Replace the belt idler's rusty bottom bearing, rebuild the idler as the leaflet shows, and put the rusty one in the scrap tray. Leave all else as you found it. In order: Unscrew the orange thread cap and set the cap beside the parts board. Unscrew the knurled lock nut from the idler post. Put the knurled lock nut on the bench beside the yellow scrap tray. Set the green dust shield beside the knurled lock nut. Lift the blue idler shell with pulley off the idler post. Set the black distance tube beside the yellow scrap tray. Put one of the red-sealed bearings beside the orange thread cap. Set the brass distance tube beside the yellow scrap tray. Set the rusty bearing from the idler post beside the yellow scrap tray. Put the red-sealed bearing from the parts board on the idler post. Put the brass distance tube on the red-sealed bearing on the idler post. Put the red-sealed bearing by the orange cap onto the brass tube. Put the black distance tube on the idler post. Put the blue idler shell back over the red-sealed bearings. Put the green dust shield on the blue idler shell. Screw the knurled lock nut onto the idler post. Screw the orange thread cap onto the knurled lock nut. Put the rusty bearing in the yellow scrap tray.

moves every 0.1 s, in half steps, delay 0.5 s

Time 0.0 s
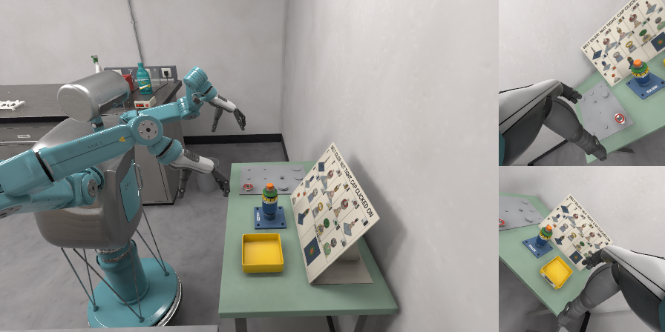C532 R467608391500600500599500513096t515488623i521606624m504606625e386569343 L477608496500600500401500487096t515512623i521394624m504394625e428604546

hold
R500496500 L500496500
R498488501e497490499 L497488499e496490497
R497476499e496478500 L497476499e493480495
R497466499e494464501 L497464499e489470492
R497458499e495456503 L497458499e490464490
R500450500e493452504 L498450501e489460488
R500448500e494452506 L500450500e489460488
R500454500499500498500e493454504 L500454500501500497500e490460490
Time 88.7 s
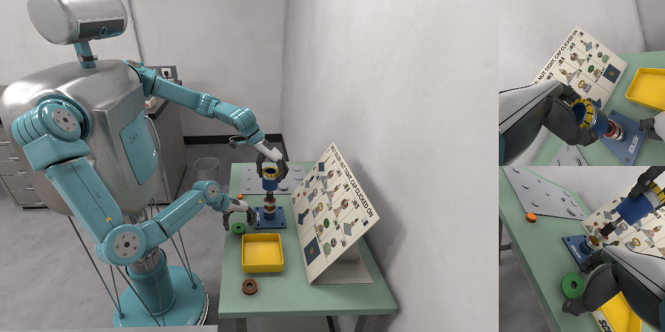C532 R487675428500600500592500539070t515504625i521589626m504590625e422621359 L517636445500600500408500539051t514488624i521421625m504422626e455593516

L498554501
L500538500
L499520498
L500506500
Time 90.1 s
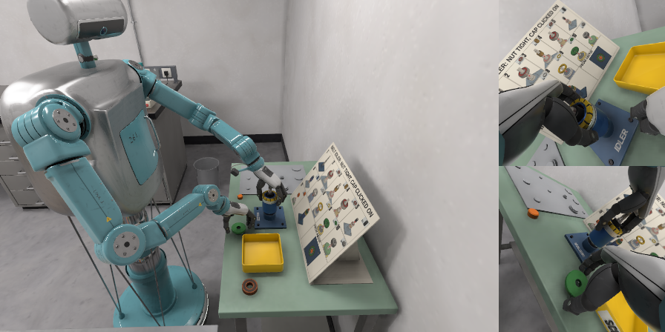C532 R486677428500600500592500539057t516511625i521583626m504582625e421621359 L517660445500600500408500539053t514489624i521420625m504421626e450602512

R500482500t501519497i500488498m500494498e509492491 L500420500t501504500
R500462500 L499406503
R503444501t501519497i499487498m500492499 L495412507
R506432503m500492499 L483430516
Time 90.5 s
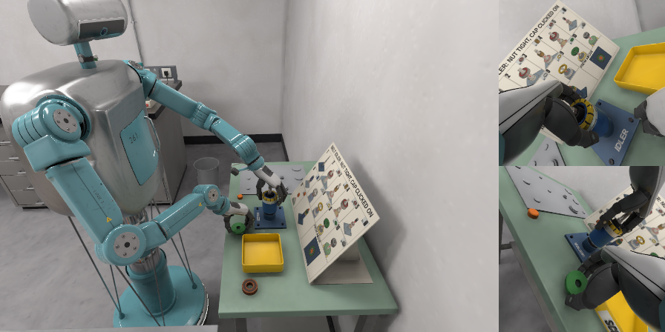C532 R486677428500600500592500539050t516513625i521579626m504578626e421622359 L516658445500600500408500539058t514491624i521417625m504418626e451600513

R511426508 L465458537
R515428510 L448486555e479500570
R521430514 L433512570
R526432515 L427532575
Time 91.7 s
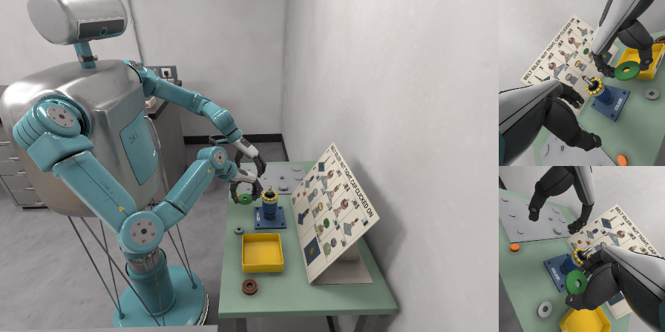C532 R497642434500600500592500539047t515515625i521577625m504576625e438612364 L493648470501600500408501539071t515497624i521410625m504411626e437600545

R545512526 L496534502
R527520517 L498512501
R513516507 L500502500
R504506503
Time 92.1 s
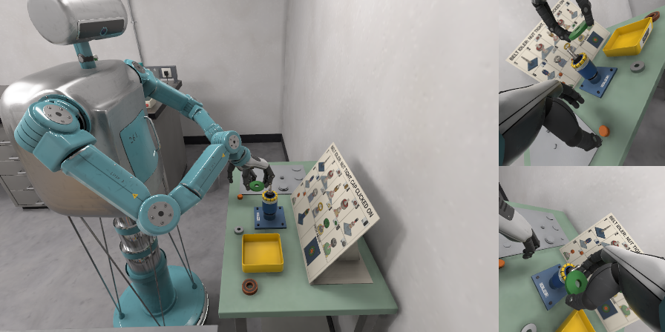C532 R509636441499600500592501539047t515515625i521577625m504576625e446606374 L487667477500600500408500539071t515497624i521410625m504411626e428605549

hold
hold
hold
R500512500t502520497
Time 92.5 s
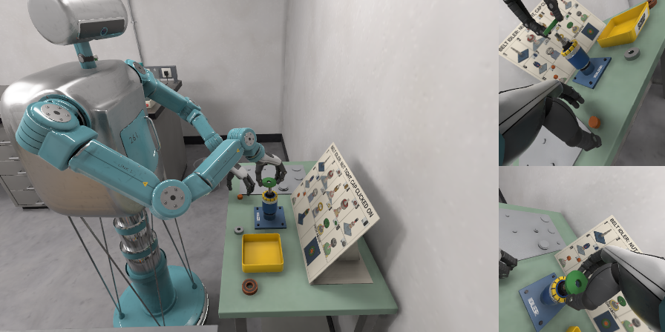C532 R516638445499600500592501539047t515515625i521577625m504576625e449604380 L486672477500600500408500539071t515497624i521410625m504411626e427607548

R503524501
R501532502
R500534500e495506498
R500534500
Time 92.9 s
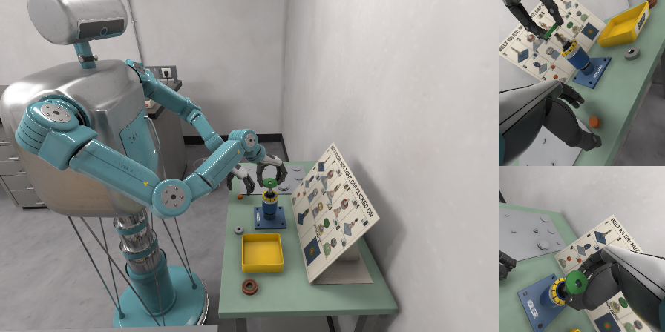C532 R516639445500600500592500539047t515515625i521577625m504576625e449604380 L486672477500600500408500539071t515497624i521410625m504411626e427607548

R500530500
R500518500
R500506500
hold
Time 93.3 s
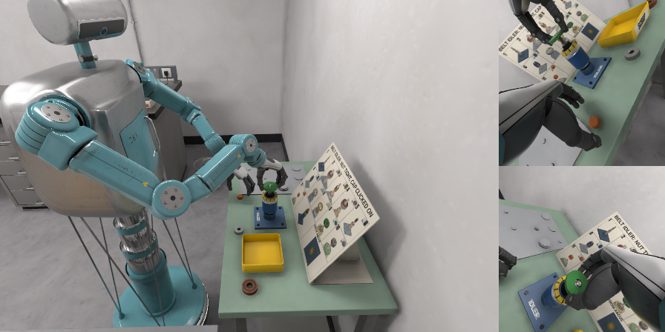C532 R516645445500600500592500539047t516515625i521577625m504576625e447606380 L486672477500600500408500539071t515497624i521410625m504411626e427607548

hold
R500504500t500510499i500494499m500496499
Rt499500500i500499500m500499500
R500502500t500499500i500501500m500501500
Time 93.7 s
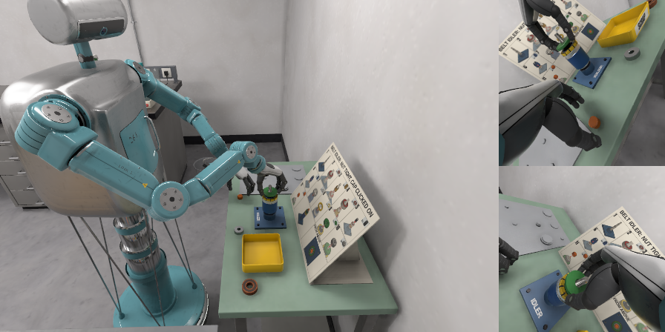C532 R517649445500600500592500539047t516514625i521577625m504576625e447607380 L486672477500600500408500539071t515497624i521410625m504411626e427607548

R500500500t500499500i500502500m500502500
R500498500t500499500i500503500m500503500
R500490500t500498500i500503500m500503500
R500470500t500492500i500508500m500509500
R499450498t500494500
R496438497m501506500
R487436493
R467454481
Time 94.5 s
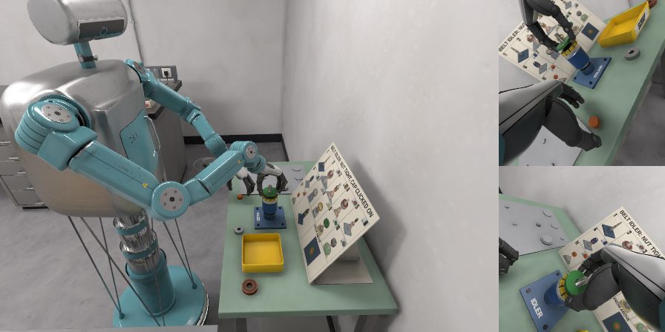C532 R516648445500600500592500539053t516512625i521581625m503579626e447607380 L486672477500600500408500539071t515497624i521410625m504411626e427607548

R449480468
R433512459
R424536455e453532434
R427558457
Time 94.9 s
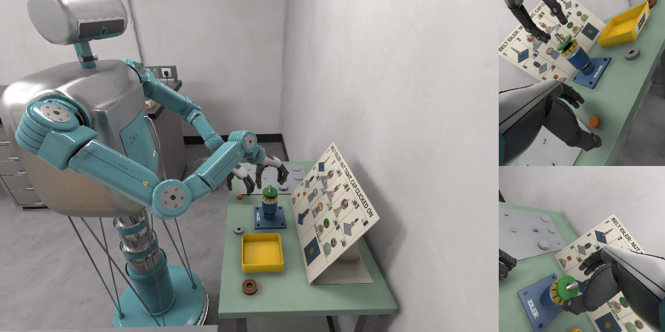C532 R515636445500600500592500539066t516506625i521587625m504587626e449604379 L486672477500600500408500539071t515497624i521410625m504411626e427607548

R436574462
R447588469
R455594476
R467596481
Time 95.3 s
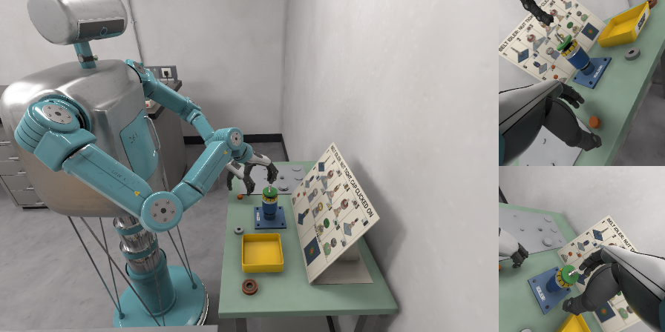C532 R502637437500600500592500539067t516506625i521588625m504587626e442609367 L486672477500600500408500539071t515497624i521410625m504411626e427607548

R475592484
R485576492
R494556497
R497530499
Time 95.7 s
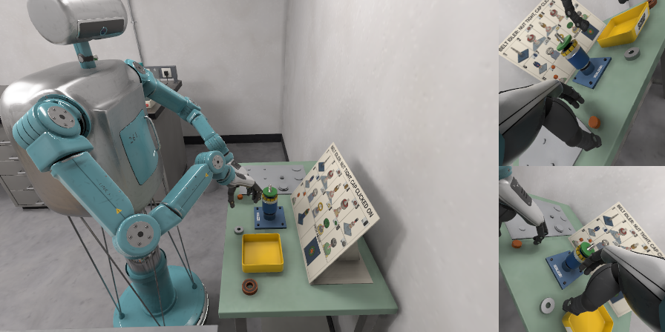C532 R490654430500600500592500539067t516506625i521588625m504587626e429616359 L486672477500600500408500539071t515497624i521410625m504411626e427607548

R500512500
R500502500
hold
hold
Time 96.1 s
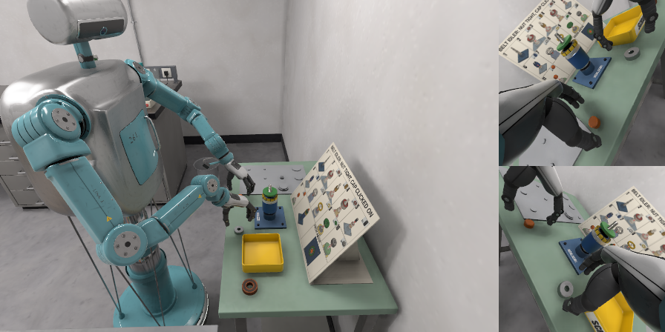C532 R487671428500600500592500539067t516506625i521588625m504587626e423620358 L486672477500600500408500539071t515497624i521410625m504411626e427607548

hold
hold
R500518500t500504500i500495500m500495500
R502534499
R501536502m500495500
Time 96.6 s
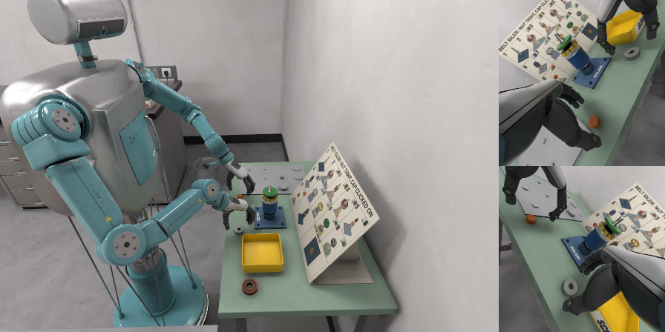C532 R487672428500600500592500539067t516506625i521588625m504587626e422620358 L486672477500600500408500539071t515497624i521410625m504411626e427607548

R500526500t499504500i500497500
R500516500t500501500i500499500
Rt500507499i500495499m500497499
R502502499t500499500i500499500m500499500
Rt500506500i500496500m500498500
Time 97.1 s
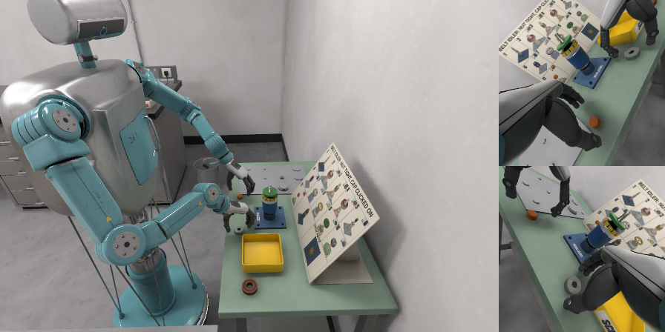C532 R487678428500600500592500539058t516509625i521583625m504582626e421621359 L486672477500600500408500539071t515497624i521410625m504411626e427607548

Rt500499500i500502500m500501500
R500500500
hold
hold
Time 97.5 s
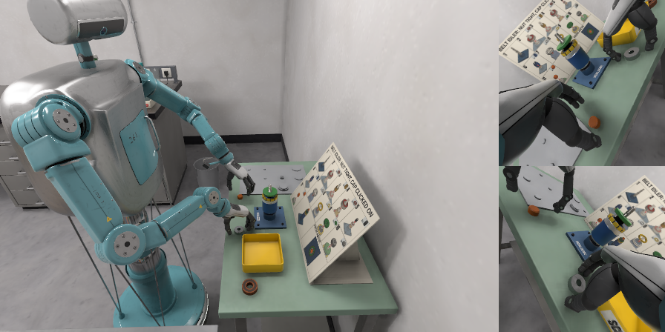C532 R487679428500600500592500539051t515513624i521579625m504580625e421622360 L486672477500600500408500539071t515497624i521410625m504411626e427607548

hold
Rt500506500i500494500m500495500
Rt500512500i500489500m500489500
Rt500512500i500488500m500488500
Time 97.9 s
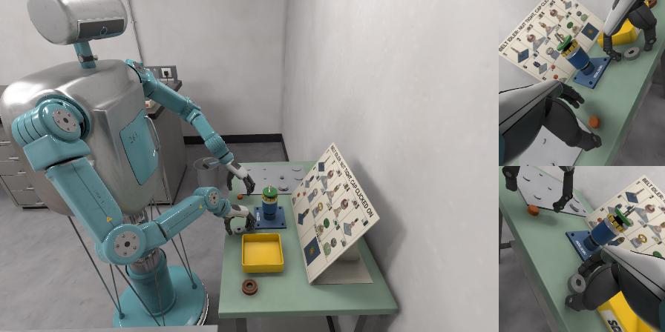C532 R487680428500600500592500539054t515513624i521581625m504581625e421622360 L486672477500600500408500539071t515497624i521410625m504411626e427607548

Rt500511500i500489500m500488500
Rt500501500i500499500m499500500
Rt500506498i500497499m500501499
Rt501514496i500493498m500499498
Rt501516496i499490498m500496499
R500490500t502516496i499487497m500494499
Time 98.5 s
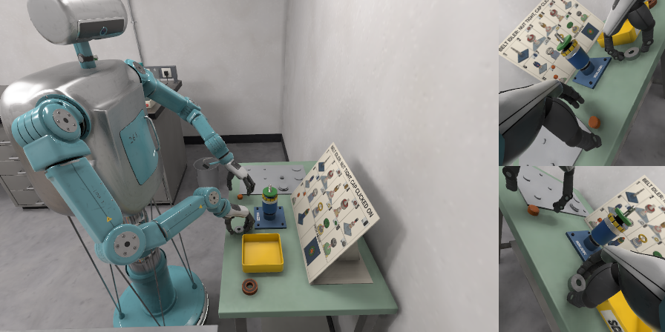C532 R487680428500600500592500539033t515523624i521571625m504570625e421622360 L486672477500600500408500539071t515497624i521410625m504411626e427607548

R500474500
R503448501t502516496m500494498e517486484
R505420502
R507412505500496500500
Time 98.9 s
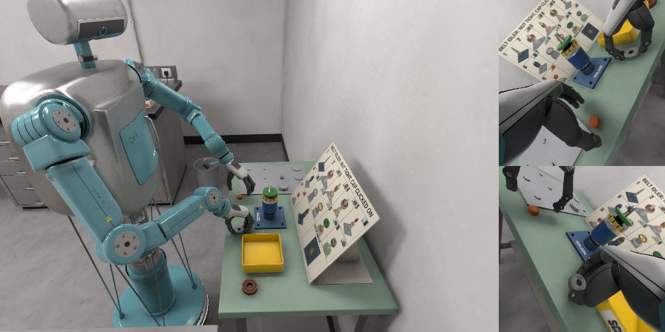C532 R487680428500600500592500539030t515525624i521570625m504570624e421622360 L486672477500600500408500539071t515497624i521410625m504411626e427607548

R511418508500490500500
R515432510500480500500
R519442510501472502500
R519448510501466502500
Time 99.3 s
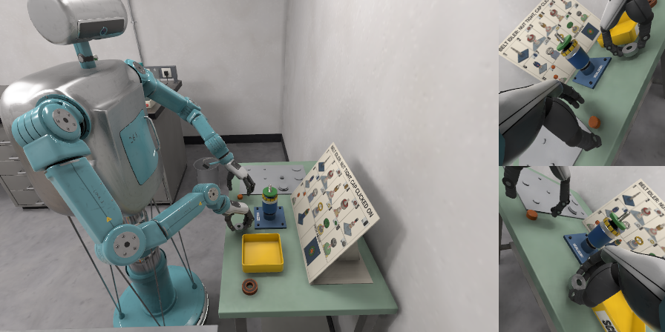C532 R487672428500600500592500539029t515525624i521570625m504568625e424619357 L486672477500600500408500539071t515497624i521410625m504411626e427607548

R522450511500464500500
R524450515500462500500
R526452515500462500500
R529456516500464500500
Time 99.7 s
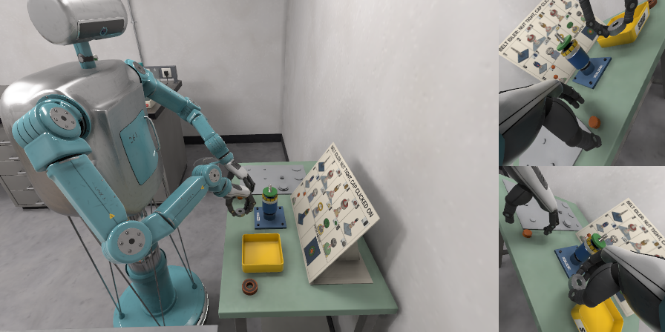C532 R490654430500600500586500551029t515525624i521570625m503568625e431614356 L486672477500600500408500539071t515497624i521410625m504411626e427607548

R530460518500464500500
R537464523500470500500
R547468529500478500500
R558478537500488500500
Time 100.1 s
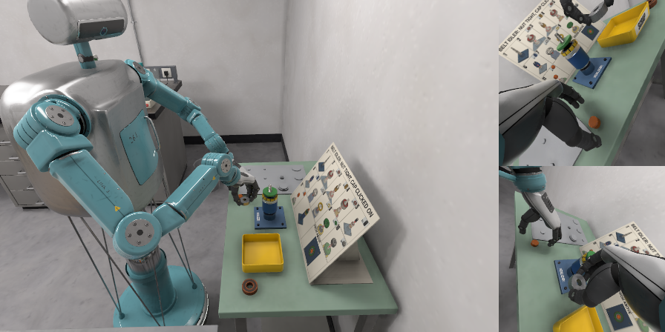C532 R494645432500600500571500570029t515525624i521570625m503568625e439606355 L486672477500600500408500539071t515497624i521410625m504411626e427607548

R570488542
R563502537
R540514524
R519518510502500499500
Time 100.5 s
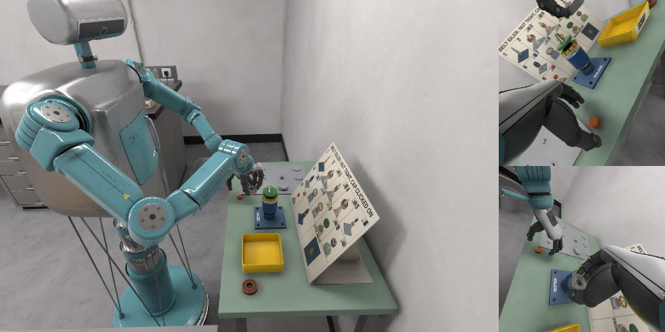C532 R502637436500600500552500585029t515525624i521570625m503568625e448599361 L486672477500600500408500539071t515497624i521410625m504411626e427607548

R506512503
hold
hold
hold
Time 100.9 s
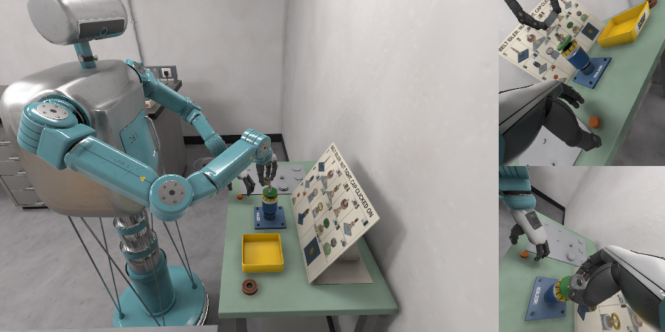C532 R515636444499600500549501587029t515525624i521570625m503568625e454595373 L486672477500600500408500539071t515497624i521410625m504411626e427607548

R497512499 L498516501t500493500i500506500m500506500
R497524499 L499530503t500487500i500512500m500511500
R497532499 L498532501t500487500i500512500m500512500
R500530500500504500500 L498526501t500495500i500503500m500501499
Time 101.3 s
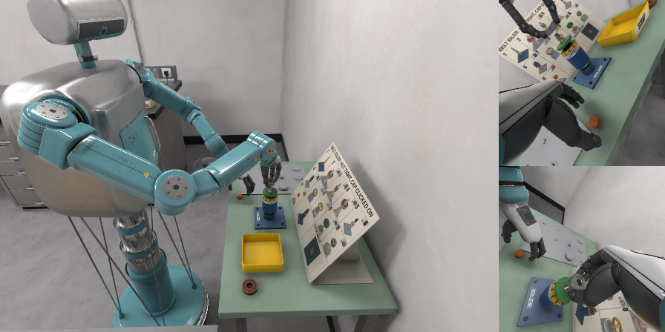C532 R516638445500600501549500587029t515525624i521570625m503568625e454595375 L486672477500600500408500539071t515497624i521410625m504411626e427607548

R500518500500522500500 L500516500t500501500i500501500m500502500
R498506501500544500500 L500508500t500501500i500501500m500501500
R498504501498564501500 L500502500t500493500i500506500m500505500
R498504501498576501500 Lt500498500i500502500m500502500
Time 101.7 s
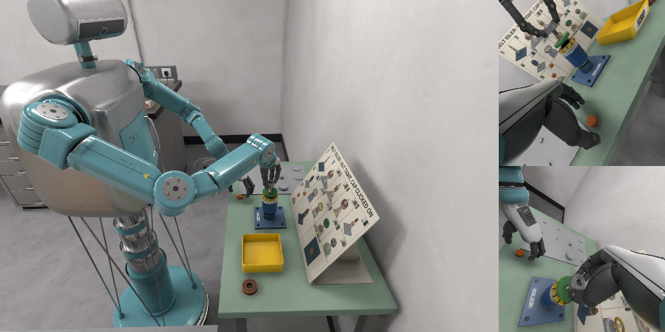C532 R516641445500600501549500587029t515525624i521570625m503568624e453597375 L486676477500600500408500539055t515488624i521418625m504418626e426608547

R500504500500580500500 Lt500496500i500503500m500502500
R499504498500580500500 Lt500501500i500499500
R499502498500566500500e495512537
R499502498498548501500
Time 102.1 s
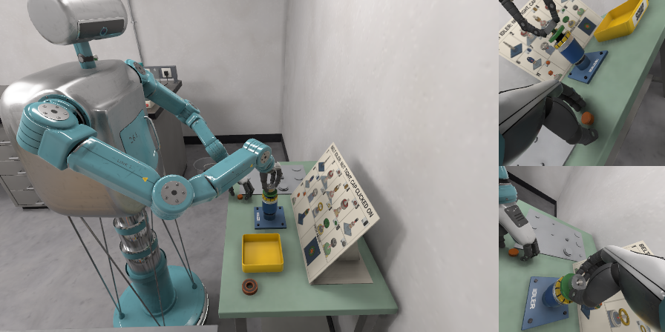C532 R516644445500600501567500574029t514525624i521569625m503568624e451601375 L486679477500600500408500539049t515486624i521422625m504422625e426609546

R499502498497528499500 Lm500499500
hold
hold
hold
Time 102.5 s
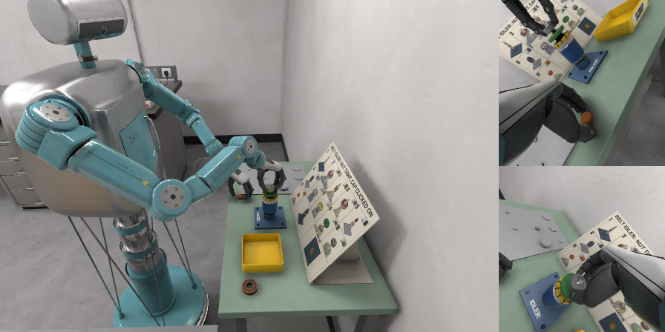C532 R516644445500600501596500527029t514525624i521569625m503568624e448605381 L486679477500600500408500539043t515482624i521424625m504424625e426609546

R499504498t501508499i500494499m501498500 Lt500494500i500506500m500506500
Rt499500500i500499500m500499500 Lt500489500i500511500m500512500
Rt500499500i500501500m500501500 Lt500488500i500512500m500512500
Rt500499500i500502500m500502500 Lt500489500i500512500m500513500
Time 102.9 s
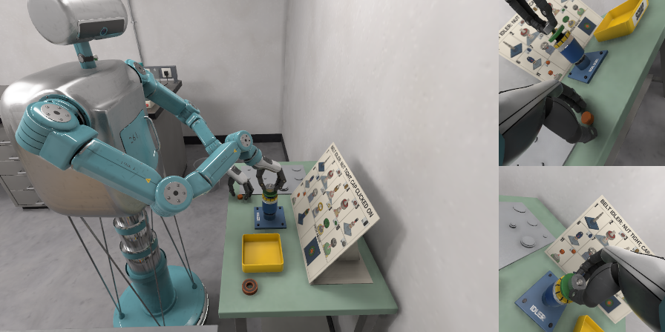C532 R516644445501600500599499511029t515525624i521569625m503568624e448605383 L486679477500600500408500539044t515483624i521424625m504423625e426609546

Rt500498500i500502500m500502500 Lt500491500i500505500m500506500
Rt500497500i500502500m500503500 Lt500501500i500501500m500505500
Rt500496500i499503500m500503500 Lt501492497i499506498m500502498
Lt502483494i499513496m501505497
Ri500501500m500502500 Lt502481494i499512496
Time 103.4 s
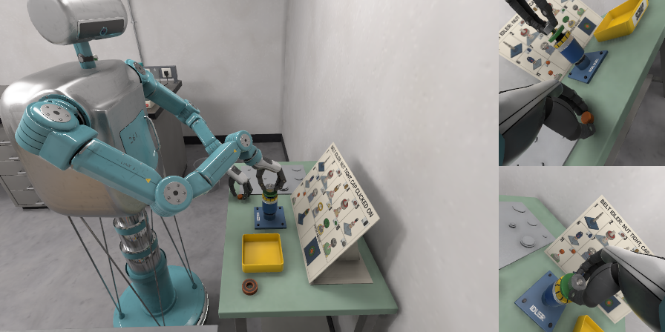C532 R516644445501600500599499510032t515523624i521571625m504569625e448605383 L486679477500600500408500539023t515472624i521435625m504435626e426609546

Rm500502500 Lt501482494i499513496m500506498
R506500503500494500500 L500492500t501482494
R518502504501484502500 L500474500t501481494
R529504521501476502500 L503446501i500514495m501507497
